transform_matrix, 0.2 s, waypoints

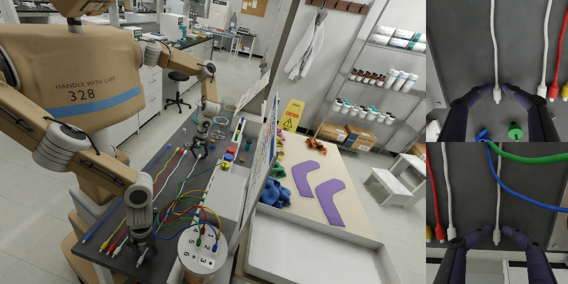R 459 -150 21, -1 0 -100, 95 30 -1, 17, tips 0 -17 146, 0 17 146. L 287 395 21, -1 0 -100, -95 -30 1, 17, tips 0 17 146, 0 -17 146. Base. Camera 748 -362 752, -38 73 -57, 82 54 16
right matrix: -0.305 0.952 -0.007 0.459 0.952 0.305 -0.002 -0.150 0.000 -0.007 -1.000 0.021; gripper: 0.017; thumb: 0.000 -0.017 0.146; index: 0.000 0.017 0.146
left matrix: 0.302 -0.953 -0.005 0.287 -0.953 -0.302 -0.002 0.395 0.000 0.005 -1.000 0.021; gripper: 0.017; thumb: 0.000 0.017 0.146; index: 0.000 -0.017 0.146
base: 0.000 0.000 0.000

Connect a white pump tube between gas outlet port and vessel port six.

right matrix: -0.305 0.952 -0.004 0.460 0.952 0.305 -0.002 -0.149 -0.001 -0.004 -1.000 0.015; thumb: 0.000 -0.018 0.147; index: 0.000 0.017 0.147
left matrix: 0.302 -0.953 -0.004 0.287 -0.953 -0.302 -0.003 0.394 0.001 0.005 -1.000 0.016; index: 0.000 -0.017 0.147
